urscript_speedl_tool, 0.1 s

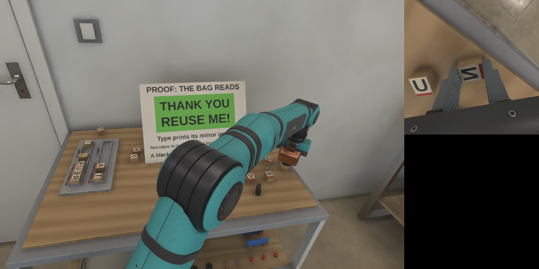R 358 594 703, 0 100 0, 88 0 -47, 29. Camera 631, 3 56 83, 100 -5 0

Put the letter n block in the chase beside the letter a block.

speedl(in_tool([0.001, 0.001, -0.050, 0.00, 0.00, 0.00]), a=5)
rq_move(209)
